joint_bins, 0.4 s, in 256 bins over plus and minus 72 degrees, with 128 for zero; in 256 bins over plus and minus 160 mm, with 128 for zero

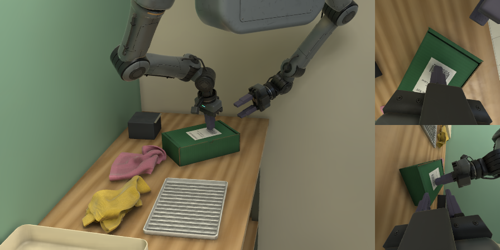R joints 41 51 -100 73 -6 51 -62, 365 -191 138, 1 94 -34, 0 34 94, 40. L joints 37 11 -81 79 -46 -49 55, 374 -66 95, 19 -20 -96, -94 -33 -11, 0. Torso joints 713. Base. Camera -1026 727 778, 83 -41 -39, -46 -89 -3

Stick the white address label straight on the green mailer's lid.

128 128 128 128 128 128 128 109 128 126 127 124 131 129 126 0 128 128 128 128
